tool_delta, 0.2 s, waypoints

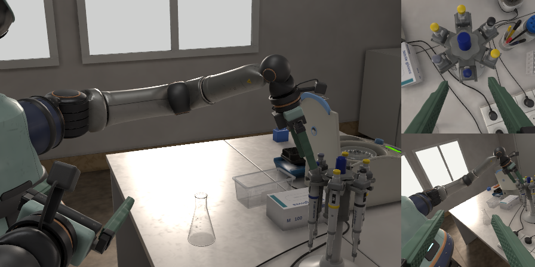R -143 267 569, 15 7 99, 89 43 -16, 80. L 246 400 1020, 37 93 3, 9 0 -100, 67. Camera 733, 0 31 95, 100 1 0

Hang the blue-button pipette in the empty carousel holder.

L487500458500500500510
